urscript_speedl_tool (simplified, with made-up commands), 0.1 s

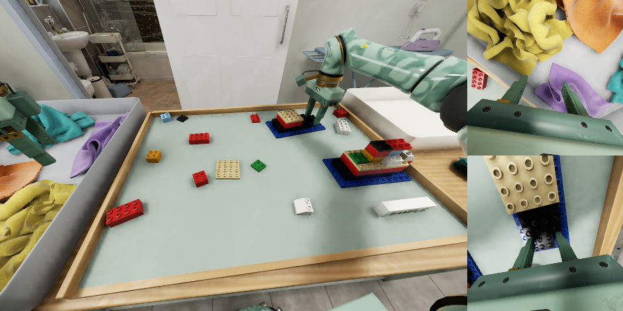R 286 313 492, 0 100 0, -26 0 96, 43. L -410 235 246, 0 100 0, -62 0 78, 69. Base. Head -14 46. Camera 351, 0 72 69, 100 0 0

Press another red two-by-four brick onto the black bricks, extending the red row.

right: speedl(in_tool([0.001, -0.002, -0.097, 0.00, 0.00, 0.00]), a=5)
right: rq_move(156)
left: speedl(in_tool([0.000, 0.000, 0.000, 0.00, 0.00, 0.00]), a=5)
left: rq_move(96)
set_base([0.000, 0.000, 0.00])
set_head([0.00, 0.00])
